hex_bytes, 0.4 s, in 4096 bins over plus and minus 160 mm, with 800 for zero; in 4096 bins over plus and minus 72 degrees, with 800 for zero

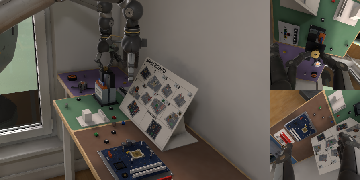R 4 484 1232, 0 100 0, -2 0 100, 126, tips 0 -75 145, 23 74 147, 0 74 147, -23 74 147. L -126 627 1649, -1 100 0, -80 0 -61, 20, tips 0 21 145, 23 -97 133, 0 -17 146, -23 -98 134. Base. Camera 818, 2 42 91, 100 -4 0

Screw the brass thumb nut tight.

80080080080080080000080080080080080080080080080080080080080C7F8804807803CABF5780080080080085983F80080080080084482C800800800
